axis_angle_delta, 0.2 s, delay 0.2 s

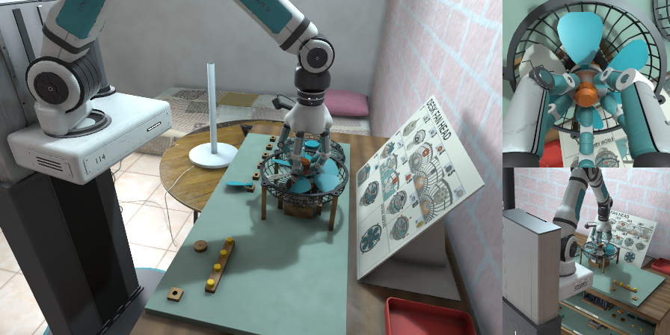R 548 203 148, 0 0 -100, 98 22 0, 38, tips 0 -27 147, 25 -8 147, 16 22 147, -16 22 146, -25 -9 147. Base. Camera 731 -505 567, -35 78 -52, 91 41 0

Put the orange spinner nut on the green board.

position: 0.0 0.0 0.0; rotation: 0.01 -0.01 -1.00 48.9; gripper: 3.8; thumb: 0.0 0.0 0.0; index: 0.0 0.0 0.0; middle: 0.0 0.0 0.0; ring: 0.0 0.0 0.0; little: 0.0 0.0 0.0
base: 0.0 0.0 0.0
